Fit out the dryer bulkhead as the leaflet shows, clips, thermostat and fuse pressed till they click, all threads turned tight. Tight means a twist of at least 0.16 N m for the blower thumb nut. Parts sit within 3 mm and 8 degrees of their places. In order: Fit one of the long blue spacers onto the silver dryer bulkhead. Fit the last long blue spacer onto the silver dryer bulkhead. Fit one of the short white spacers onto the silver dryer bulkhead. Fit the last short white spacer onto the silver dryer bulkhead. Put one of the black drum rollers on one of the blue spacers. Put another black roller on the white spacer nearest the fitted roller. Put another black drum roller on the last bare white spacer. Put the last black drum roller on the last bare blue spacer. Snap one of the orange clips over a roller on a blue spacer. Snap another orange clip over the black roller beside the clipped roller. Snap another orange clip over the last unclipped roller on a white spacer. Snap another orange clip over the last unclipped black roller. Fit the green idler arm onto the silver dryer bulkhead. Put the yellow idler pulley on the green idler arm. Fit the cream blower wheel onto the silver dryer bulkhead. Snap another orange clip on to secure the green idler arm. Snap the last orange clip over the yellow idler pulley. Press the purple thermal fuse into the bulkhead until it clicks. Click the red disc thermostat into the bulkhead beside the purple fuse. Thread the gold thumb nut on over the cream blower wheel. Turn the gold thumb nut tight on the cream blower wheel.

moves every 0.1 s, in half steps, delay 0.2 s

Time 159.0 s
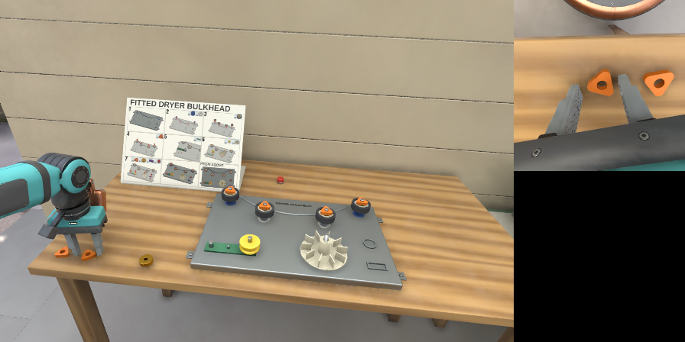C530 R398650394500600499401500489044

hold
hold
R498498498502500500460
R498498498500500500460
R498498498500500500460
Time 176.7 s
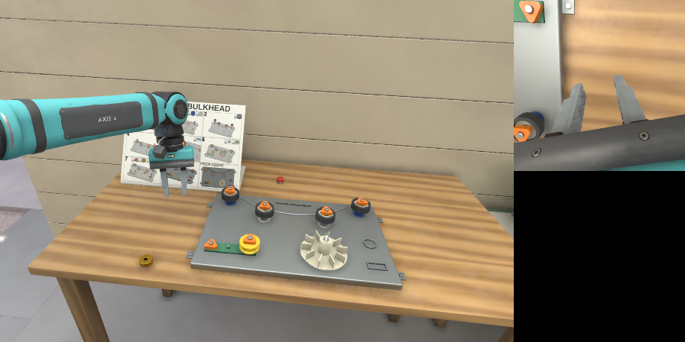C530 R443624429506597477403501476036

R401498558491456497500
R400498558491456496500
R401498559491456495500
R402498560491456495500
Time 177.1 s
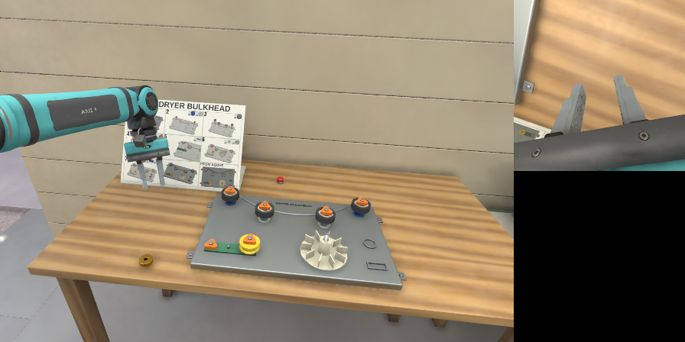C530 R426624439516595474413501451036

R404500562490458493500
R404500563491458492500
R404500564491458492500
R406498566493456493500
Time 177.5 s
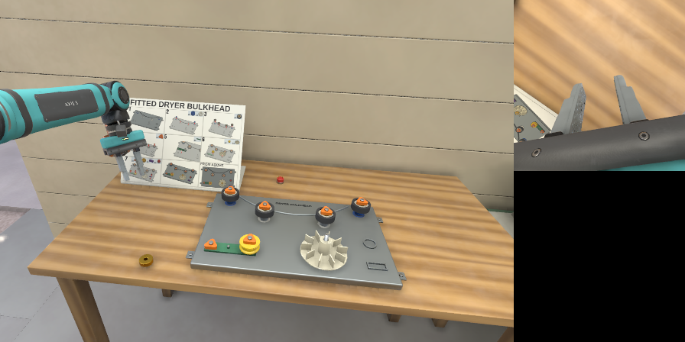C530 R409624450527593474429500429036

R409498569495456491500
R410500571496456491500
R414500574497456490500
R417502579495456491500
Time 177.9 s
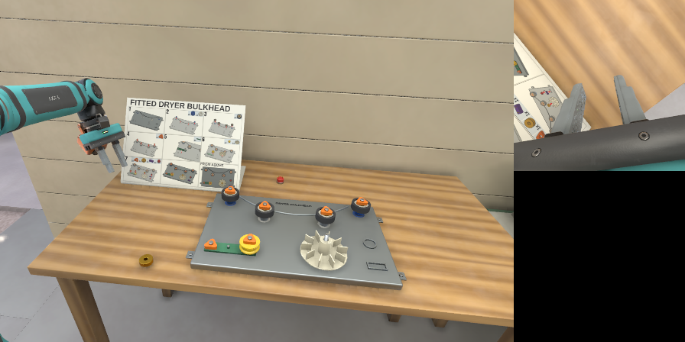C530 R392625462538590478451500413036

R425502587496458491500
R432504594498458488500
R446506603499456488500
R460508609499456488500
